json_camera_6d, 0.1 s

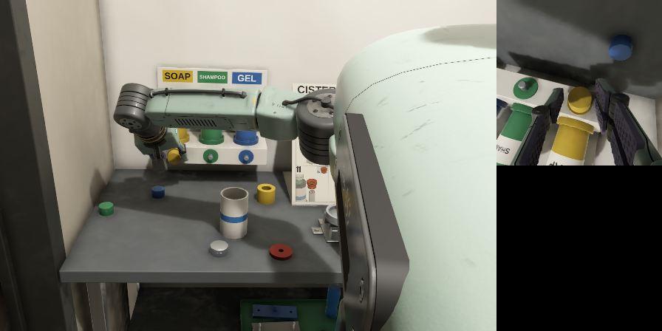R -180 -19 1042, 13 37 92, -97 22 5, 41. Camera 518, 4 -91 -41
{"arm": {"position": [-0.180, -0.019, 1.042], "rotation": [0.184, 0.904, -0.385, -0.975, 0.218, 0.047], "gripper": 0.041}}

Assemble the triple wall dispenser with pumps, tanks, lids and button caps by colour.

{"arm": {"position": [-0.184, -0.025, 1.029], "rotation": [0.189, 0.908, -0.375, -0.976, 0.215, 0.029], "gripper": 0.041}}
